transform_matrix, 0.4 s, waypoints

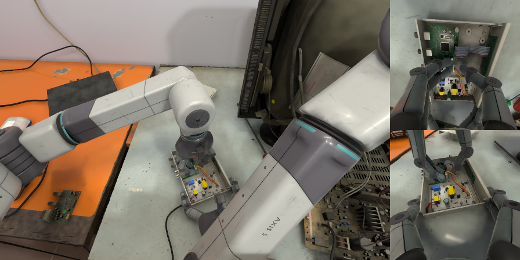R 426 13 23, 82 26 -51, 31 -95 1, 112, tips 0 -65 145, 12 63 147, -12 64 146. L 494 54 27, -1 0 -100, 47 -88 0, 14, tips 0 17 145, 12 -14 147, -12 -14 146. Camera 225 11 536, 61 9 -79, 11 -99 -3
right matrix: 0.482 0.313 0.818 0.426 0.168 -0.950 0.265 0.013 0.860 0.009 -0.510 0.023; gripper: 0.112; thumb: 0.000 -0.065 0.145; index: 0.012 0.063 0.147; middle: -0.012 0.064 0.146
left matrix: 0.883 0.470 -0.005 0.494 0.470 -0.883 -0.003 0.054 -0.006 0.000 -1.000 0.027; gripper: 0.014; thumb: 0.000 0.017 0.145; index: 0.012 -0.014 0.147; middle: -0.012 -0.014 0.146

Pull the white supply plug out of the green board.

right matrix: 0.483 0.311 0.818 0.426 0.167 -0.950 0.263 0.012 0.860 0.010 -0.511 0.023; gripper: 0.097; thumb: 0.000 -0.033 0.146; index: 0.012 0.053 0.149; middle: -0.012 0.031 0.149
left matrix: 0.883 0.470 -0.005 0.494 0.470 -0.883 -0.004 0.055 -0.006 0.001 -1.000 0.025; gripper: 0.010; thumb: 0.000 0.012 0.146; index: 0.012 -0.016 0.147; middle: -0.012 -0.010 0.146
